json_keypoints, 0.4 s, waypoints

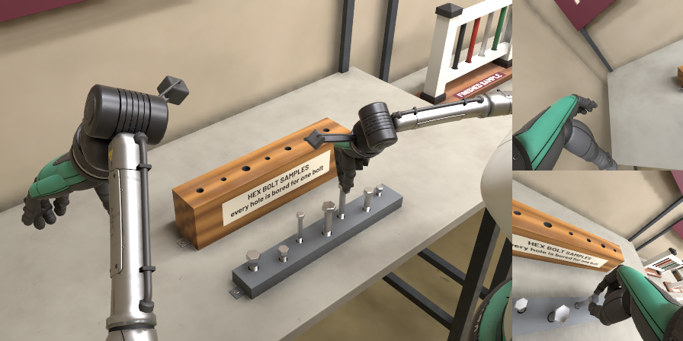R 428 -371 119, -1 0 -100, 61 -79 -1, 5, tips 15 33 124, 16 62 125, 6 44 71, -10 40 63, -21 39 57. L 577 144 354, 0 0 -100, -100 0 0, 96, tips 15 12 123, 21 -106 124, 4 -106 125, -13 -107 122, -28 -104 102. Base. Camera 132 515 837, 39 -70 -60, -88 -48 -1
{"right": {"points": [429.6, -371.5, 239.1, 420.2, -361.3, 119.2, 435.5, -381.2, 118.9], "thumb": [15.0, 32.5, 124.1], "index": [15.6, 61.5, 125.1], "middle": [6.3, 43.7, 71.2], "ring": [-9.8, 39.9, 63.1], "little": [-21.0, 39.4, 56.9]}, "left": {"points": [577.2, 143.9, 474.3, 519.1, 143.9, 354.4, 635.1, 143.9, 354.3], "thumb": [15.1, 12.0, 123.1], "index": [21.1, -105.7, 124.2], "middle": [4.0, -106.2, 125.3], "ring": [-12.5, -106.9, 121.5], "little": [-28.1, -104.4, 102.2]}, "base": [0.0, 0.0, 0.000]}

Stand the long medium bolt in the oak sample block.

{"right": {"points": [434.3, -373.3, 303.2, 426.6, -365.2, 183.3, 438.8, -381.1, 183.1], "thumb": [15.9, 45.4, 120.5], "index": [17.3, 50.1, 121.4], "middle": [6.4, 43.8, 66.2], "ring": [-9.8, 39.9, 59.2], "little": [-21.0, 39.7, 54.3]}, "left": {"points": [577.0, 144.0, 474.6, 518.9, 144.0, 354.7, 634.9, 144.0, 354.5]}, "base": [-0.3, -0.6, 0.000]}
